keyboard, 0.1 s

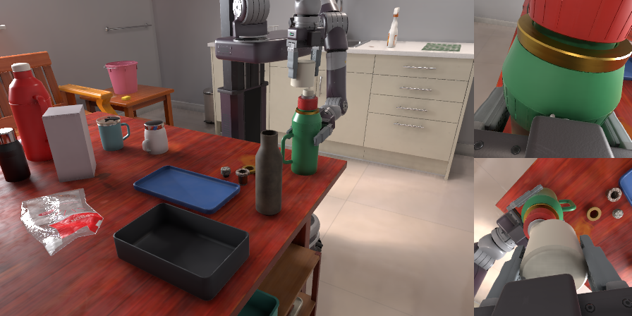R 187 194 1013, -2 100 0, -89 -2 -45, 67. L 195 390 1005, -63 21 -74, -76 0 65, 86. Base. Camera 1252, -1 41 91, 100 3 0

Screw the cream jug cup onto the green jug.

R> d2 f8 w1 q1 x10 L> x13
